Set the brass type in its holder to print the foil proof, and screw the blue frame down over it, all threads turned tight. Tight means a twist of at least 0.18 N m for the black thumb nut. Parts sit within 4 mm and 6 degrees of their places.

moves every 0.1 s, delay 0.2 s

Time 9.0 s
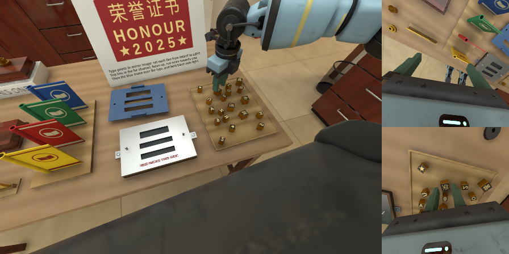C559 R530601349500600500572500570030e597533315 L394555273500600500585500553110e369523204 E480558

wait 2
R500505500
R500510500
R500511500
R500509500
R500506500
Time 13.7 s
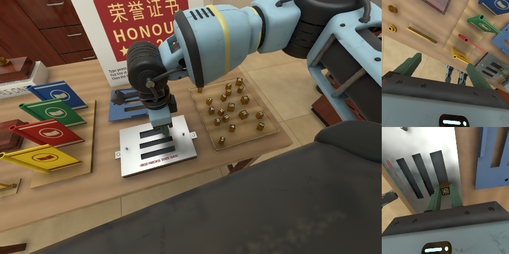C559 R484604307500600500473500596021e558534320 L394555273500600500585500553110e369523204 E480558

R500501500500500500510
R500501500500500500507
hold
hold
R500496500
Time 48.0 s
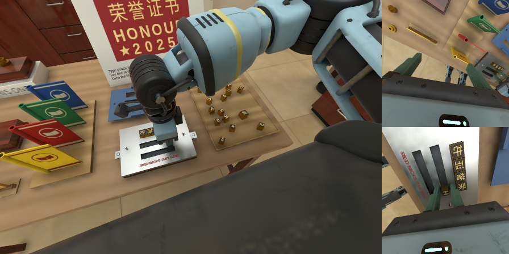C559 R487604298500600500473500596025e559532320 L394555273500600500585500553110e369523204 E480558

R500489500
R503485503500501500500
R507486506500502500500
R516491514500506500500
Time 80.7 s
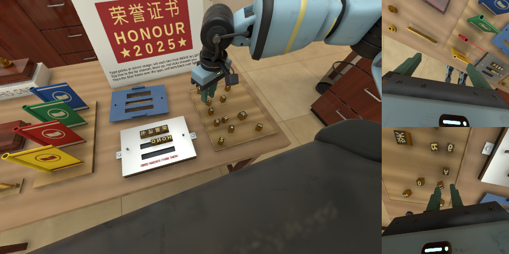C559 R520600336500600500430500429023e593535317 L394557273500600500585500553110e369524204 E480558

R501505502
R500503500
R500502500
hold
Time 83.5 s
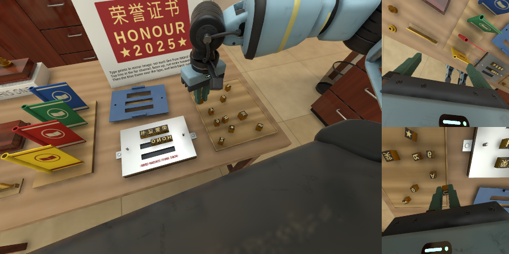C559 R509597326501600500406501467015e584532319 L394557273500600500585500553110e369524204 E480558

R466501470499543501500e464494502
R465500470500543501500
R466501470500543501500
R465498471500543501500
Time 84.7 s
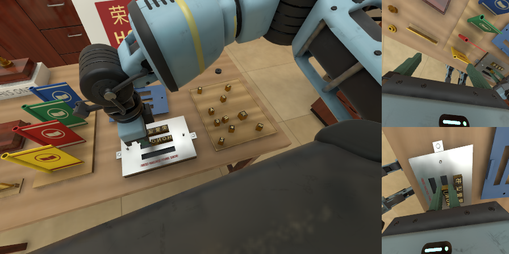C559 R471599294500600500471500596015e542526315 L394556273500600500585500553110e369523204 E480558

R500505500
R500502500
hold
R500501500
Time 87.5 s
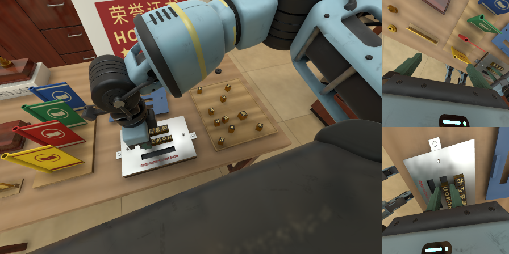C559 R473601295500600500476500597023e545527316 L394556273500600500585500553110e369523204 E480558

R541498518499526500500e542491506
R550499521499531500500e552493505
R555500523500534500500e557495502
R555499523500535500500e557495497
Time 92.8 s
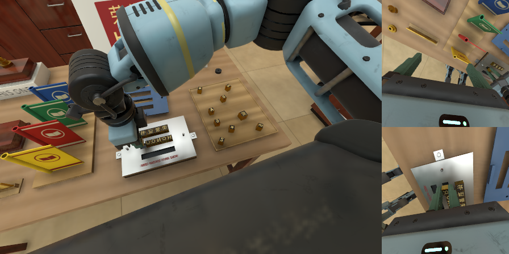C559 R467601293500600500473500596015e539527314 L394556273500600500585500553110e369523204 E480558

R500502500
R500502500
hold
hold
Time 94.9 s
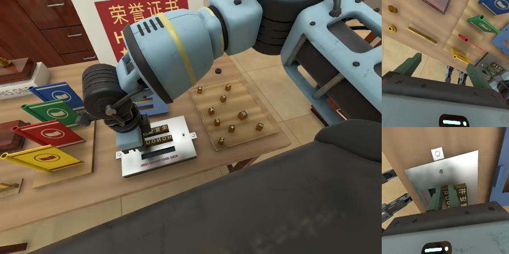C559 R468606293500600500473500596025e539529315 L394556273500600500585500553110e369523204 E480558

hold
R499496500
R500488500
R503485501500496500500
R508487502500491500500
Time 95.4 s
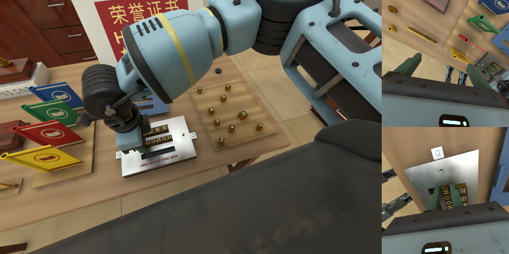C559 R468604293500600500473500596023e539528314 L394556273500600500585500553110e369523204 E480558

R517491504500481500500
R529496507500468500500
R537499509500460500500
R540500509500457500500e541500508
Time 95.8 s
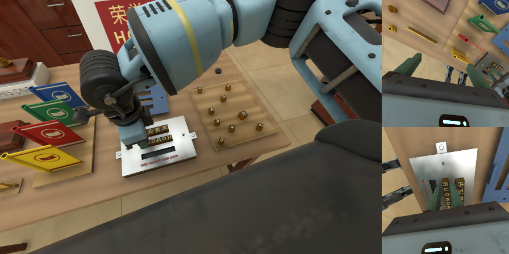C559 R474599295500600500452500588023e547526317 L394556273500600500585500553110e369523204 E480558

R540499509500456499500
R540499510500455499500
R540500509500455499500
R541500509500456499500e543503499
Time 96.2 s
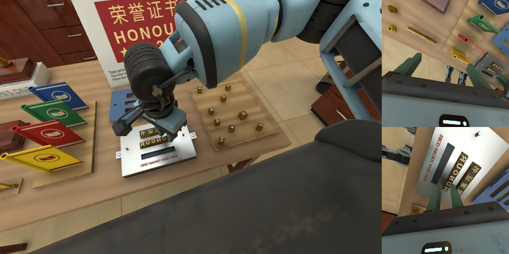C559 R491599299500600500408500540023e566527320 L394556273500600500585500553110e369523204 E480558

R541499510500456499500e545500496
R540499510500455499500e544503494
R540500509500455499500e544504491 Le500500500
R540500509500455499500e544502488
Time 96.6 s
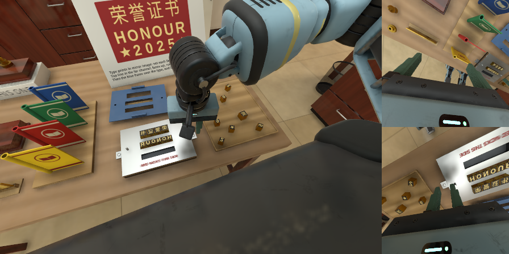C559 R509599303500600500404500474023e585529318 L394557273500600500585500553110e369523204 E480558

R541500509500455499500
R540498510501456500500
R535501508500461499500
R526502506500470499500
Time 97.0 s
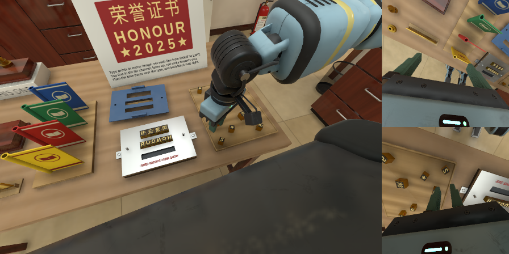C559 R527599307500600500442500419023e606532311 L394556273500600500585500553110e369523204 E480558

R517504504500481499500
R508506502500491499500
R502506501500497500500
R500504501500499500500
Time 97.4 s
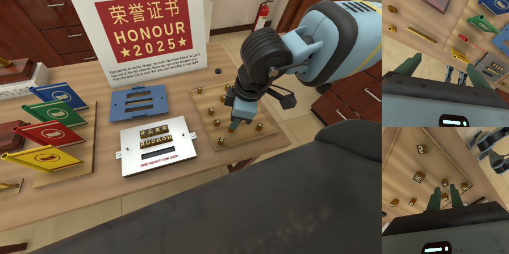C559 R538600309500600500477500403023e613534307 L394556273500600500585500553110e369523204 E480558

hold
R500501500
hold
hold
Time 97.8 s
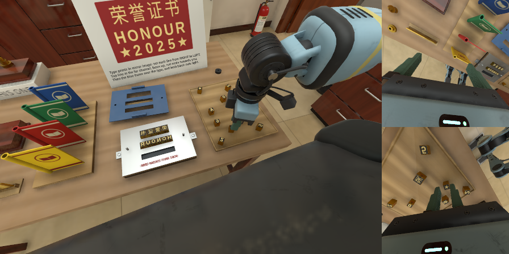C559 R538602309500600500479500402023e613535307 L394556273500600500585500553110e369523204 E480558

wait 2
R500505499e500497500
R500511498e500500501
R500512498
R500511498
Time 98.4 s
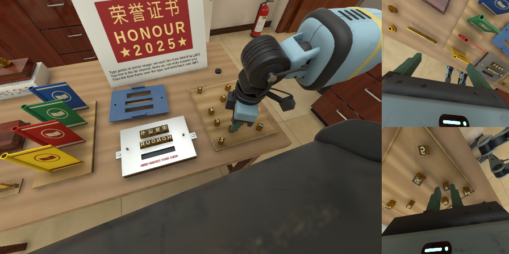C559 R538604309500600500479500402023e613534307 L394556273500600500585500553110e369523204 E480558

R500507499
R500504500500500500489
hold
hold
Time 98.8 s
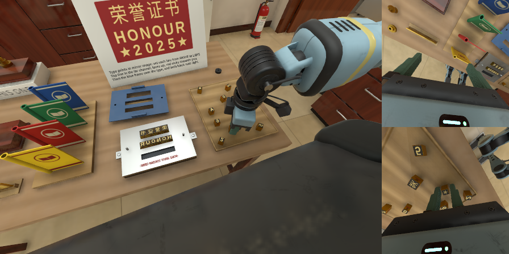C559 R538607308500600500479500402016e613536308 L394556273500600500585500553110e369523204 E480558

hold
R500499500500500500495
R500492500
R500484500
R499479499500502500500
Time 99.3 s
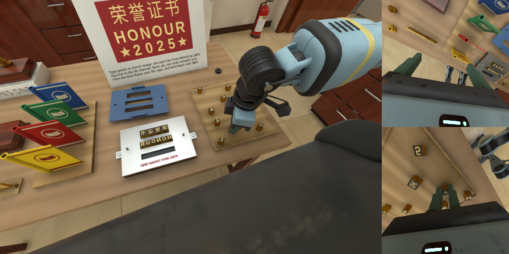C559 R538606308500600500479500402015e613536307 L394556273500600500585500553110e369523204 E480558

R496478499500507500500
R488484496500518500500
R480491493500530500500e478490511
R475496490500538500500e474489513
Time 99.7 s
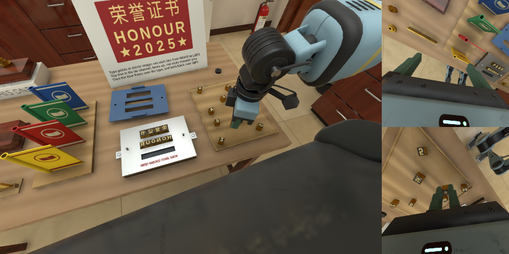C559 R534597307500600500460500408015e611532308 L394556273500600500585500553110e369523204 E480558

R472499489500542501500e471491513
R472500489500543501500
R472499490500544501500
R472501490500544501500
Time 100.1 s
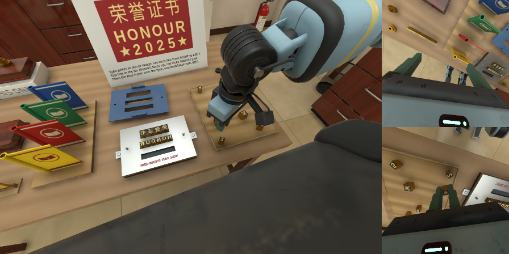C559 R524596303500600500418501443015e598528314 L394556273500600500585500553110e369523204 E480558

R472500489500543501500e467493508
R472500489500543501500e466491506
R472500489500544501500e467494505
R472500490499544501500e469497504
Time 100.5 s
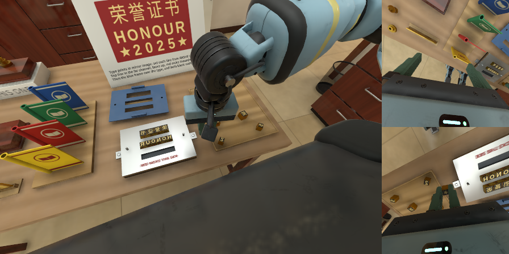C559 R510597298500600501401500514015e584526318 L394556273500600500585500553110e369523204 E480558

R472500490499544501500e468496502
R472500489500544500500e468494501
R473500489500543500500e468494499
R475500490500539501500e473495498
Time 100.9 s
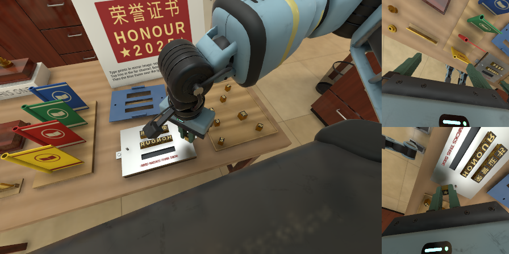C559 R499597294500600500426500567015e569524319 L394556273500600500585500553110e369523204 E480558

R478501492500534501500e476495497
R485505495500524500500e481500498
R491509497500514500500
R496510498500507501500
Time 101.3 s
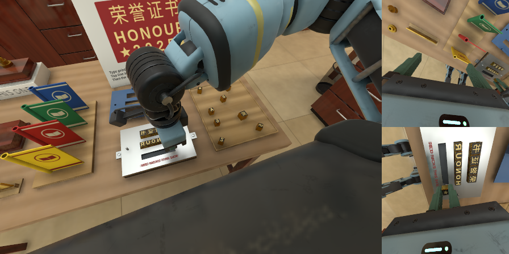C559 R489598290501600500469500595015e558522318 L394556273500600500585500553110e369523204 E480558

R499508500
R500505500
R500503500
hold
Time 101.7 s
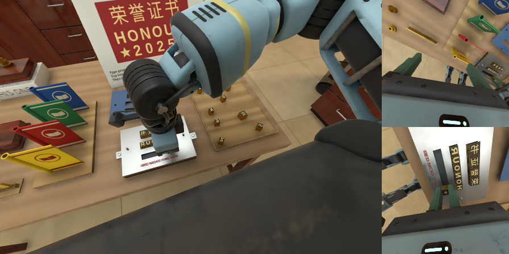C559 R488601290500600500473500596015e556525318 L394557273500600500585500553110e369523204 E480558

R500501500
hold
hold
hold
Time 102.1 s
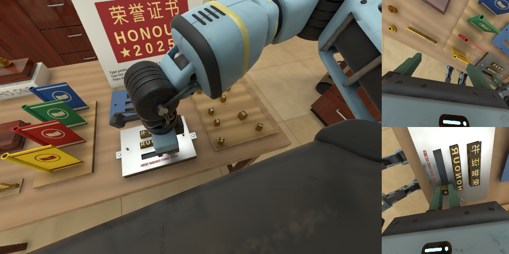C559 R488602290500600500473500596015e556525318 L394556273500600500585500553110e369523204 E480558

R502503501
R503506502
R503507502
R502507501
R501506500
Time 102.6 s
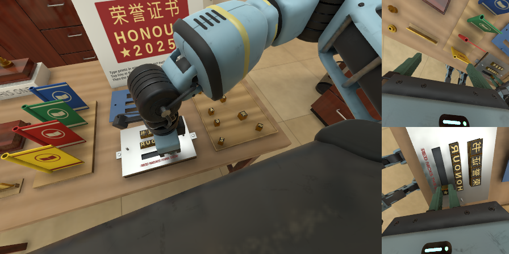C559 R489604291500600500473500596015e557526319 L394556273500600500585500553110e369523204 E480558

R501504500
hold
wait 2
R501502500500500499510
R501502500500500499508
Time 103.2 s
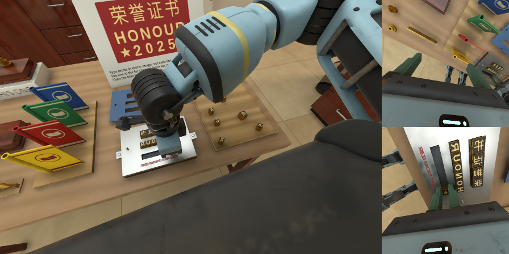C559 R490606291499600500473500596015e557527319 L394557273500600500585500553110e369523204 E480558

hold
hold
R500496500
R500489500
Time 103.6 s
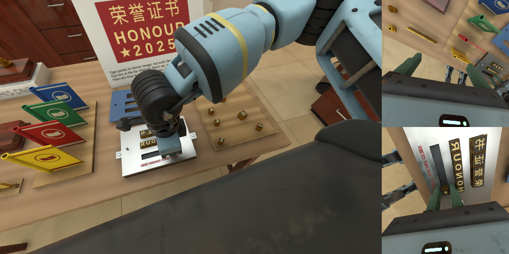C559 R490606291500600500473500596023e557527319 L394556273500600500585500553110e369523204 E480558

R502485501500497500500
R504486501500492500500
R509490502500483500500
R516496503500471500500e518498501
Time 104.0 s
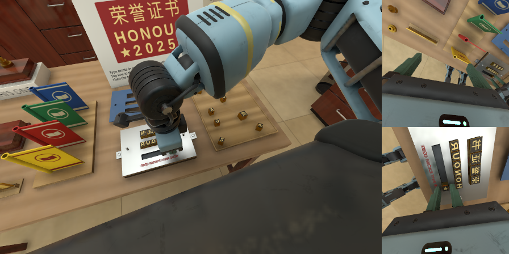C559 R491601291500600500467500595023e559525319 L394556273500600500585500553110e369523204 E480558

R521499504500462500500e522500501
R523499504500459499500e523502501
R523499504500458499500e525503501
R522500504500458500500e526503500
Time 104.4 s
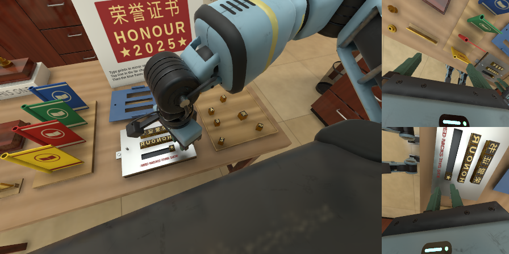C559 R499599292500600500424500565023e568524319 L394556273500600500585500553110e369523204 E480558

R522500504500458500500e526503499
R523499504500458499500e525504498
R523499505500458499500e526503497
R522499505500458499500e525501496
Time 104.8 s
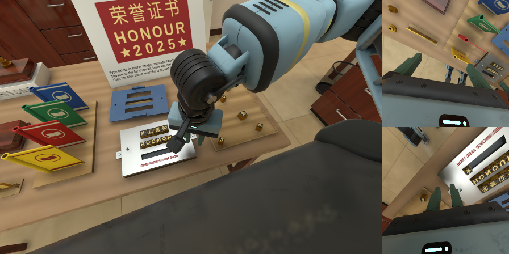C559 R509599294500600500400500507023e579526319 L394557273500600500585500553110e369523204 E480558

R522499504501458500500
R523500504500458500500
R523500504500459499500
R522499505500459499500e525503492
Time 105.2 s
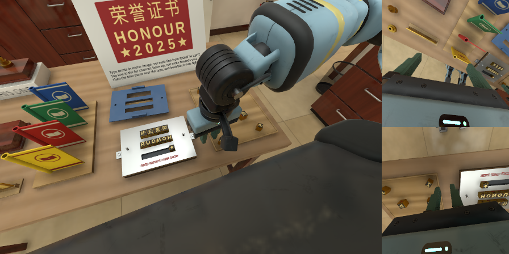C559 R519599296499600500416500446023e592528316 L394556273500600500585500553110e369523204 E480558

R519500504500464499500e520500492
R514503502500474499500
R508505501500484500500
R504506501500493500500
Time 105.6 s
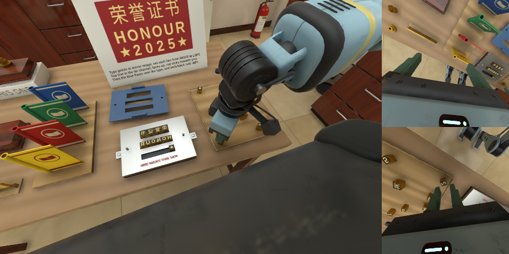C559 R527599297500600500455500411023e601529313 L394556273500600500585500553110e369523204 E480558

R501505501
R500503500
R500502500
hold
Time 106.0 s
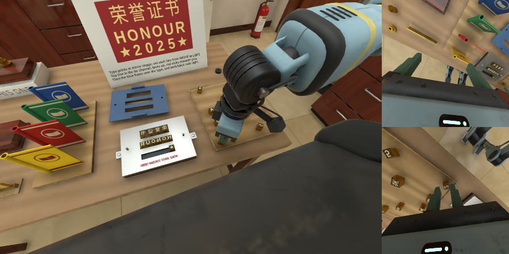C559 R528601298500600500460500408023e602530313 L394556273500600500585500553110e369523204 E480558

hold
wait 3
R500506499
R499511498
R499513499
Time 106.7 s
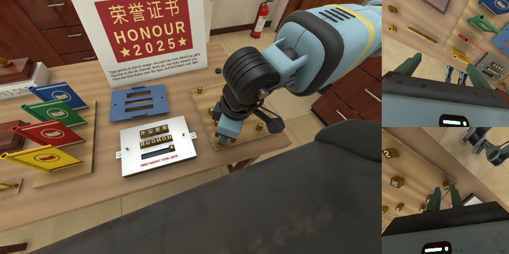C559 R528601298500600500460500408023e602531313 L394556273500600500585500553110e369523204 E480558

R500512500
R500507500
R500503500501499500489
hold
